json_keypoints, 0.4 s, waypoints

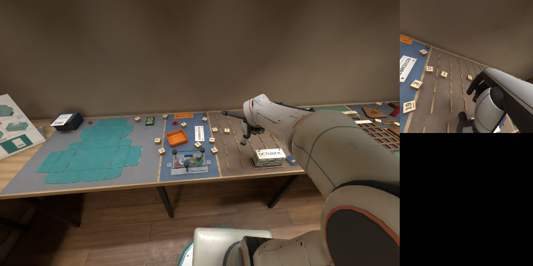R 553 -49 898, 0 0 -100, 92 -40 0, 34, tips 22 28 162, 22 105 164, 9 62 105, -14 57 94, -30 56 84. Base. Camera 23 159 1433, 72 2 -69, 3 -100 0
{"arm": {"points": [553.0, -49.3, 1017.8, 528.5, -38.1, 897.8, 578.0, -59.7, 897.8], "thumb": [21.7, 28.2, 162.2], "index": [22.1, 105.1, 163.6], "middle": [8.8, 61.8, 105.4], "ring": [-14.2, 56.9, 94.0], "little": [-30.1, 56.0, 84.5]}, "base": [0.0, 0.0, 0.000]}

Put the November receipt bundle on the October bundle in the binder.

{"arm": {"points": [596.6, 42.8, 1018.4, 578.6, 63.4, 898.4, 615.7, 23.6, 898.4], "thumb": [21.6, 27.7, 162.2], "index": [22.2, 104.8, 163.2], "middle": [8.8, 61.8, 104.9], "ring": [-14.3, 57.0, 94.2], "little": [-29.9, 55.9, 84.1]}}
